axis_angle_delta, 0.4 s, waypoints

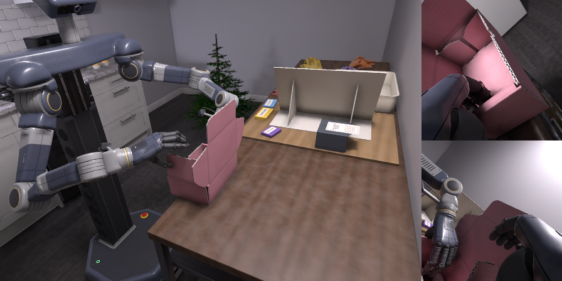R 512 -98 165, 43 63 -65, 36 54 76, 69, tips 14 5 125, 21 90 125, 4 89 125, -12 89 122, -28 91 109. L 550 88 18, 9 0 -100, -6 100 -1, 45, tips 15 -16 124, 21 -75 125, 4 -77 125, -13 -78 121, -27 -80 109. Base. Camera 968 -622 587, -46 74 -49, 87 49 -8

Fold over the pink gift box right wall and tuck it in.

right position: 0.0 -6.4 -1.8; rotation: -0.80 0.59 0.08 4.1; gripper: 6.8; thumb: 0.1 0.1 0.0; index: 0.0 0.0 0.0; middle: 0.0 0.0 0.0; ring: 0.0 0.0 0.0; little: 0.0 0.0 0.0
left position: -0.1 0.2 -2.5; rotation: 0.99 0.12 -0.06 3.2; gripper: 5.5; thumb: 0.0 0.0 0.0; index: 0.2 -1.9 0.1; middle: 0.0 -0.1 0.0; ring: 0.0 -0.1 0.0; little: 0.0 0.0 0.0
base: 0.0 0.0 0.0
